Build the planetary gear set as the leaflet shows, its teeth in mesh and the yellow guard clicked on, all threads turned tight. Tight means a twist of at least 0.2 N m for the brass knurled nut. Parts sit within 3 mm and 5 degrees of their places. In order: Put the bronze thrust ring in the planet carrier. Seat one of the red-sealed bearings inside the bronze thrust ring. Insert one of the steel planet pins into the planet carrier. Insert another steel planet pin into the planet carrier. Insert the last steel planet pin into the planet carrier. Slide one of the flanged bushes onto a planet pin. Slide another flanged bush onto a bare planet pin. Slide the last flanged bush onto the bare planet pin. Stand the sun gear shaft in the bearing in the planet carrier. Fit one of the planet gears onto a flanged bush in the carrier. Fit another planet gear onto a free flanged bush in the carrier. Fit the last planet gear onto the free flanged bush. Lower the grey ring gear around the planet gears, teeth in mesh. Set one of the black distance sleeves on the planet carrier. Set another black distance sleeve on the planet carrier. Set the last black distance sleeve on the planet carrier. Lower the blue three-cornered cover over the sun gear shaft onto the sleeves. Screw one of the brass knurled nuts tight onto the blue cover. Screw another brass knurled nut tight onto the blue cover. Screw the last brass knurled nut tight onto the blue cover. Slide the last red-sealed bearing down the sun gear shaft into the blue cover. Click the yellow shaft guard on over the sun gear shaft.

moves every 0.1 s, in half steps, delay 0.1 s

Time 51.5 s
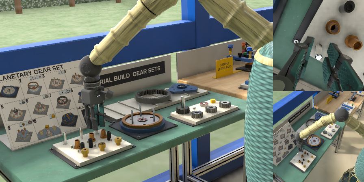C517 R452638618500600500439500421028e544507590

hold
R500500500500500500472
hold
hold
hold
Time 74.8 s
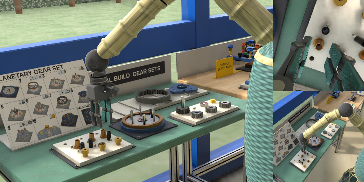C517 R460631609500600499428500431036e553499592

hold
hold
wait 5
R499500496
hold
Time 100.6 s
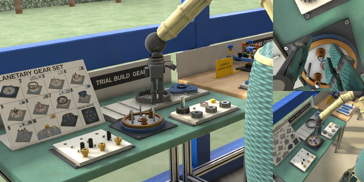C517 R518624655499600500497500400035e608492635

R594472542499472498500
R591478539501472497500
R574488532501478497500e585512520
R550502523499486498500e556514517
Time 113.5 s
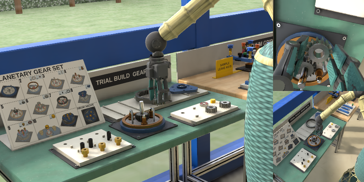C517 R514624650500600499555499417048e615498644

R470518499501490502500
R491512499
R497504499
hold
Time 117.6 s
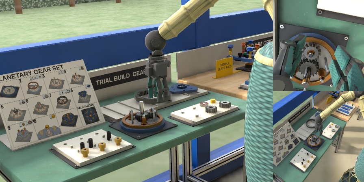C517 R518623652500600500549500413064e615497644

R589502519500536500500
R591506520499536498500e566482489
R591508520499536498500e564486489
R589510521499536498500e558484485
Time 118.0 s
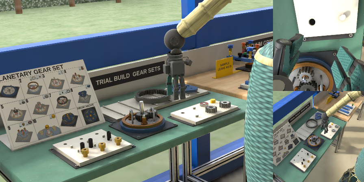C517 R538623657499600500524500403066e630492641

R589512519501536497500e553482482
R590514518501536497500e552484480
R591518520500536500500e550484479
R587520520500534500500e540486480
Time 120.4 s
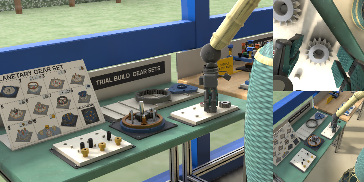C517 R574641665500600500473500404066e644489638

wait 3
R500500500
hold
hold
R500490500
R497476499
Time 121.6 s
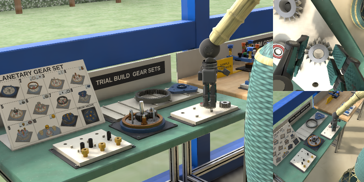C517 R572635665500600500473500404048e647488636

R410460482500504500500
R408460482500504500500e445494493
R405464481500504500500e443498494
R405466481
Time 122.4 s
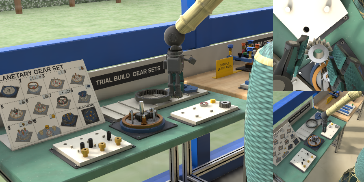C517 R533619657501600500468500405048e622484630

R405474481498504501500e437510494
R405476481500504500500e434512492
R403480480501504502500
R401488480501504502500
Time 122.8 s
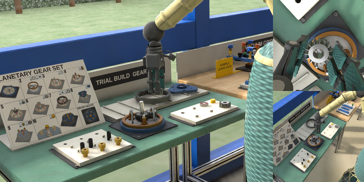C517 R512613653501600500465500406048e607486628

R410506482
R421526484500504500500
R441550488
R461566492
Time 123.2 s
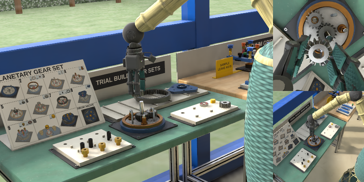C517 R492614649501600500462500407048e590491625

R482556496
R496536499
R503516501
hold
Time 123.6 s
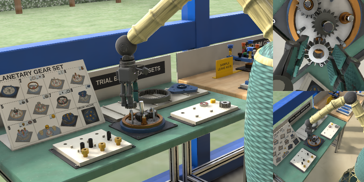C517 R487626647501600500462500408048e581497626

hold
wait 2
R499498498
R499498496
hold
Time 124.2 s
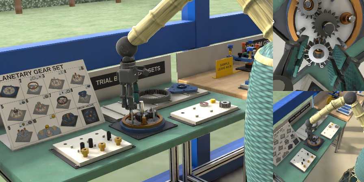C517 R487627647500600500462500408048e581497626

hold
hold
R500504500500502500500
R500510500e499508509
R500516500e497510509
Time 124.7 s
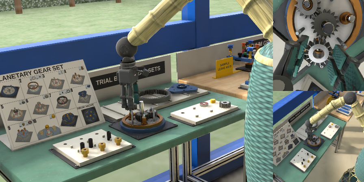C517 R487628647500600500461500408048e580497626

R500516500
R500514500
R500512500
R500512500
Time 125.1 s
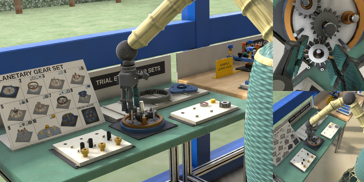C517 R487631647500600500461500408048e579499627

R500512500
R499514498
R501516497
R499516498
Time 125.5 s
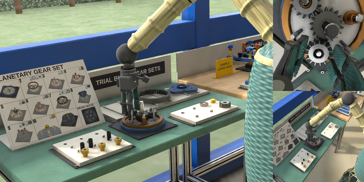C517 R487634647501600500461500408048e578500628

R500512500
R500506500
hold
hold
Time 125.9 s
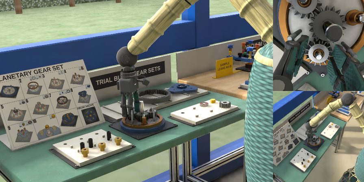C517 R487637647500600500461500408048e576501628

R501500497500500500510
R501500497500500500507
R500500500
hold
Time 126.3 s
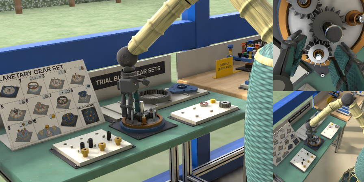C517 R487637647500600500461500408055e576501628

hold
hold
R499492498
R499480498
R502458499
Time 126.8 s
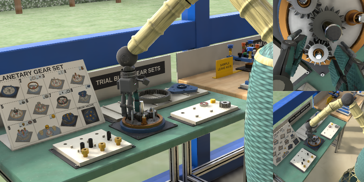C517 R486636647500600500461500408055e576501628

R503432501
R518418504500496500500
R544424511500488500500e572464508
R570440521500480500511
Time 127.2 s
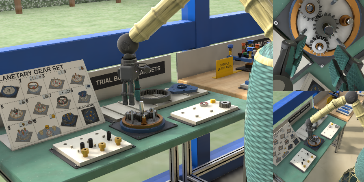C517 R489622648500600500463500407055e583495626

R590466529500474500500
R597488526500472500500
R599498526499470498500
R602504529499470498500
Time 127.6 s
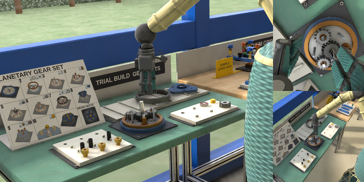C517 R508615654499600500482500402066e603490631

R603510531499472498500e597506539
R601514530499472498500
R601516530500470500500
R598516528502472499500
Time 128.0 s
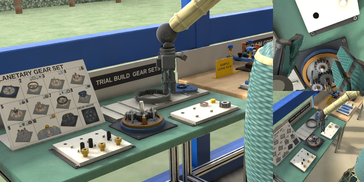C517 R531618660499600500504500400066e625490639

R600516528501472497500
R600516528499472498500e601526523
R599518530499472498500e604532522
R599520530501470497500e601532517
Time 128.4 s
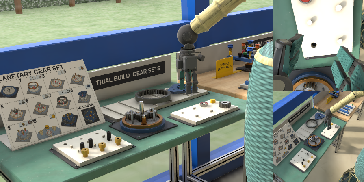C517 R552621667499600499525500403066e647494644

R598520528501470497500
R589518525500474500500
R575516521500480500500
R563516519501482497500e548512492
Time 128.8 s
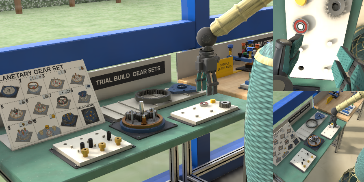C517 R572626673498600499545500411066e669502647

R558516516501482497500e496460463
R561518518501482497500e449418435
R563518519501484497500e439420436
R551520513501486497500e463460466
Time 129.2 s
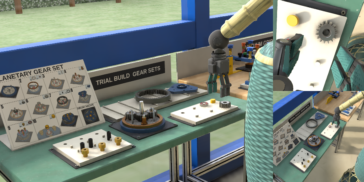C517 R586630677499600500557500418066e670496640

R533520510502490499500e489488491
R517518507500496500500e499502503
hold
hold
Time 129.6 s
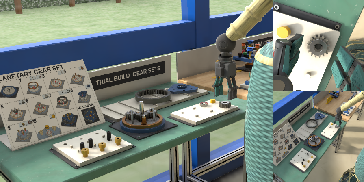C517 R592634679499600500562500421066e667491636

hold
R497506499
R500516500
R500524500
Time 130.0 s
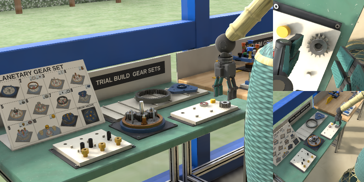C517 R592635679500600500561500421066e666491636

R499528498500498500500
R499526498
R500520500
R500508500
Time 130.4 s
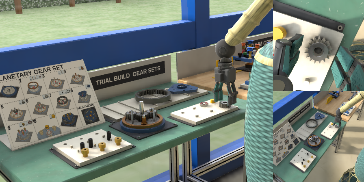C517 R592640679500600500562500422066e663493639

R499502498
R499500498502500499472
hold
R500500500500500500500
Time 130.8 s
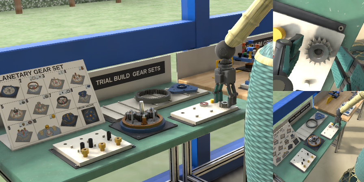C517 R592641679500600500562500422060e662493640

hold
hold
hold
R497488499
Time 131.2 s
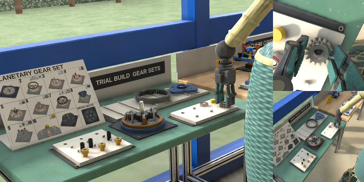C517 R592641679500600500562500422048e662493640

R497474497
R487462492500496500500
R471456482500490500500
R444458470500482500500e492492494
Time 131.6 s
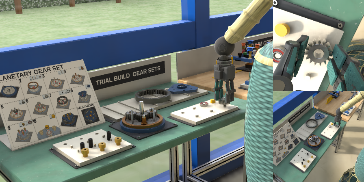C517 R590636678500600500564500423048e663492638

R419462460500476500500e475494502
R409468455500472500500
R408470451500470500500
R405470449498470501500
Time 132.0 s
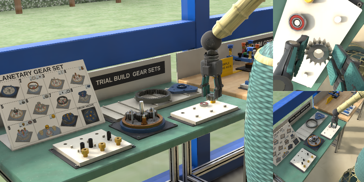C517 R573628669501600500577500436048e658490637

R405472449499470503500
R403476450499470503500
R403478450499470503500e442506511
R403478450500470500500e442506509
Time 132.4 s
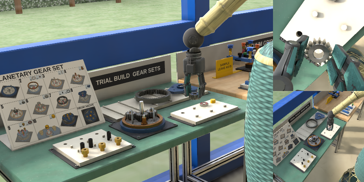C517 R553623658500600500589500455048e645489637

R405478449500470500500e437506506
R403478450499468503500e434506505
R403480450499468503500e432508504
R403484450499470503500e429510501
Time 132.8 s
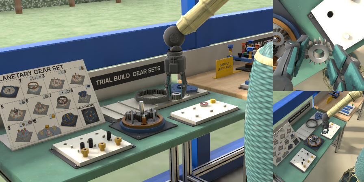C517 R532618647500600500597500477048e631490638

R403486450501470502500e425512498
R403490450500470500500
R408500451498470501500
R418528458499474503500
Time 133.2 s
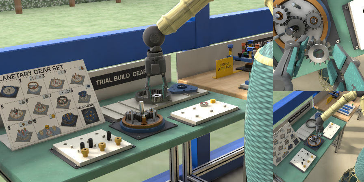C517 R512616636501600500600499499048e614492638

R434550467499480503500
R460548480501488502500
R484534491501494502500
R497516499
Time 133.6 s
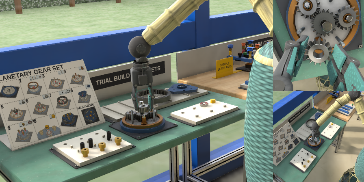C517 R500625630500600500599500513048e598497638

R500504500
hold
hold
R504504499
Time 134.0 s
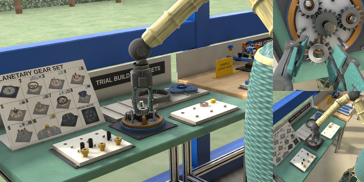C517 R499627630500600500599500513048e597498638

R504510499
R502516499
R500518500
R502516499
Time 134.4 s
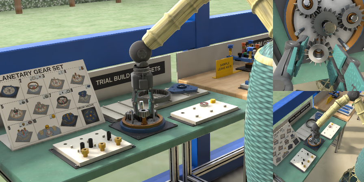C517 R500630630500600500599500513048e596499638

R501512497
R499508498
R500510500
R500514500
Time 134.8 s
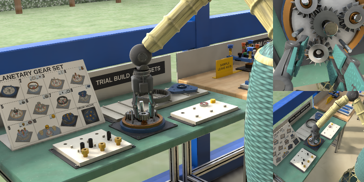C517 R500632630500600500599500513048e594500639

R500518500
R500518500
R499514498
R501506497
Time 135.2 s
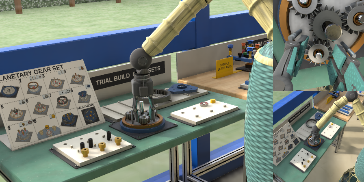C517 R500637630500600500599500513048e592501639

hold
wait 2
R500502500500500500510
R500502500500500500507
hold
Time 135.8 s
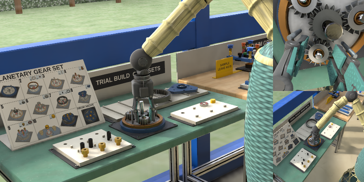C517 R500637630500600500599500513048e592502639

hold
hold
hold
hold
hold
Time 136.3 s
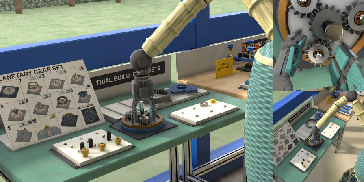C517 R500637630500600500599500513055e592502639

R500492500
R500478500
R500456500
R499432503
R499418522500506500500e544480498
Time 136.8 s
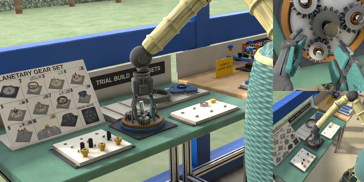C517 R500633630500600500599500513055e594500639

R500422551500516500500e544486506
R501442580499522498487e534496512
R501470597499528498500e520508516
R499490606500530500500e511518521
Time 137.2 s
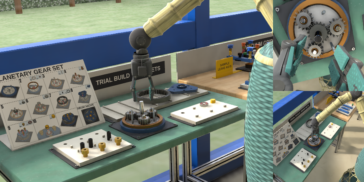C517 R500617640500600500600500503055e603497639

R501502609502530499500e501522523
R503508609502532499500
R500512608502532499500
R501512609502530499500
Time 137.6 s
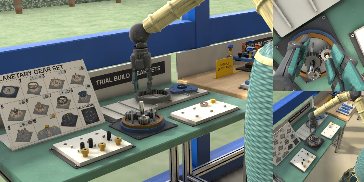C517 R500616664500600499598500480042e604501645

R501514609502530499500
R500514608501532502500
R500516608503532501500
R500516608502530499500
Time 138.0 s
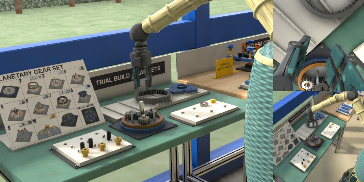C517 R500619687500600499591500458042e602508650

R499518606502530499500
R499520606503530501500
R499522606503530501500e474558530
R500524601502530499500
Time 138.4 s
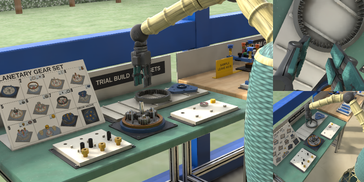C517 R500623711500600499578499438042e596518655

R501528597502528499500
R498528577503522501500
R499526547503514501500
R501518521
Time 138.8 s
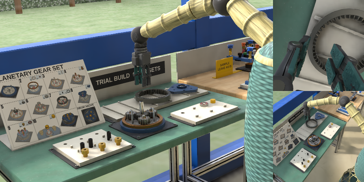C517 R500628731500600499564499423042e590532661

R499508504
hold
hold
hold
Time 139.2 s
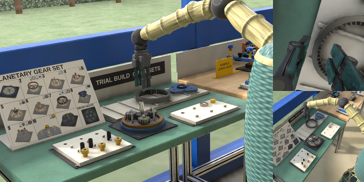C517 R500631734500600500562500422042e588535662

hold
hold
R497498499
hold
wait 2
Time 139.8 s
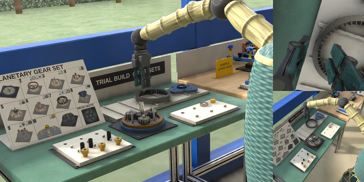C517 R500631734500600500562500422042e588535662

R501506497500502500500
R501516497
R500530500498502501500
R500536500498504501500
R500538500500502500500
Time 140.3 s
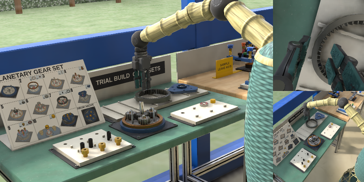C517 R500635734500600499561500421042e588536662

R501532497
R499522498
R499516498
R499510498
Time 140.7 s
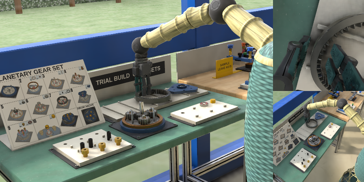C517 R500642734500600499561500421042e587539663

hold
hold
R500498500500500500460
R500500500500500500460
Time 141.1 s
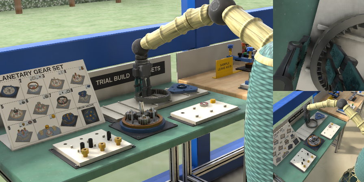C517 R500643734500600499561500421042e586540663

R499500498500500500460
hold
hold
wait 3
Re511506507
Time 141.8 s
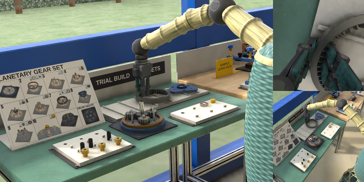C517 R500643734500600499561500421022e586540663

Re523516518
Re531524523
R499500496e529528524
R499500498e532532525
